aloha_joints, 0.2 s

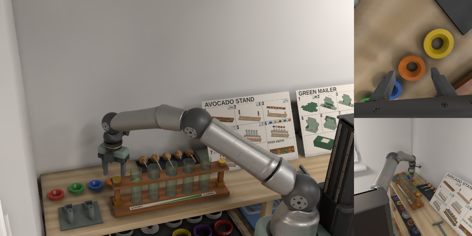R joints 37 58 -18 56 16 67 -103, 524 -487 52, 0 0 -100, -77 64 0, 64. Torso joints 459. Base. Camera 764 865 985, -30 -84 -45, -95 33 3
[0.649, 1.019, -0.306, 0.977, 0.280, 1.177, -1.797, 0.59, 0.459, 0.000, 0.000, 0.000]

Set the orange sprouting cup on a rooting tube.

[0.648, 1.021, -0.305, 0.979, 0.279, 1.172, -1.797, 0.59, 0.459, 0.000, 0.000, 0.000]
